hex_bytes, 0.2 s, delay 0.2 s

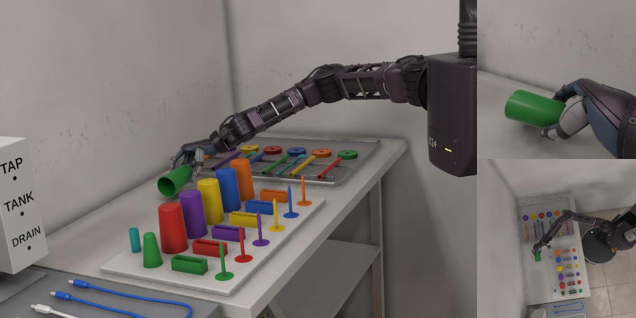R -196 503 1569, -49 77 -41, -85 -30 44, 43, tips 12 8 105, 20 64 105, 6 63 105, -8 33 51, -18 33 46. Base. Camera 555, -3 29 96, 100 9 0

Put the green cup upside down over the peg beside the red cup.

A427D77B982A6AB6B5A6580080080080080080080080080080180B7EB7FC80E7F2800800800
